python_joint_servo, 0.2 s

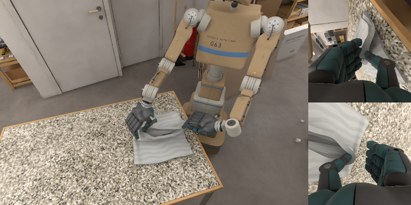R joints 41 20 67 8 -83 41, 726 -364 132, 41 -17 -90, 70 -57 43, 45, tips 0 -39 180, 43 32 184, 14 32 184, -14 32 184, -43 32 184. L joints 44 0 47 67 -88 -98, 573 -91 129, -17 -87 -47, 20 43 -88, 1, tips 0 24 179, 43 -3 183, 14 -3 183, -14 -3 183, -43 -3 183. Torso joints 547. Camera 1260 -39 1049, -63 -25 -74, -35 94 -3
right.servo_j([0.715, 0.349, 1.165, 0.146, -1.445, 0.716])
right.gripper.move(0.045)
right.move_thumb(0.000, -0.039, 0.180)
right.move_index(0.043, 0.032, 0.184)
right.move_middle(0.014, 0.032, 0.184)
right.move_ring(-0.014, 0.032, 0.184)
right.move_little(-0.043, 0.032, 0.184)
left.servo_j([0.769, -0.002, 0.819, 1.162, -1.541, -1.714])
left.gripper.move(0.001)
left.move_thumb(0.000, 0.024, 0.179)
left.move_index(0.043, -0.003, 0.183)
left.move_middle(0.014, -0.003, 0.183)
left.move_ring(-0.014, -0.003, 0.183)
left.move_little(-0.043, -0.003, 0.183)
torso.move(0.547)

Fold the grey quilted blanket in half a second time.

right.servo_j([0.754, 0.341, 1.112, 0.133, -1.459, 0.562])
right.gripper.move(0.042)
right.move_thumb(0.000, -0.035, 0.180)
left.servo_j([0.769, -0.002, 0.820, 1.162, -1.542, -1.713])
left.gripper.move(0.000)
left.move_thumb(0.000, 0.021, 0.178)
left.move_index(0.043, -0.001, 0.182)
left.move_middle(0.014, -0.001, 0.182)
left.move_ring(-0.014, -0.001, 0.182)
left.move_little(-0.043, -0.001, 0.182)
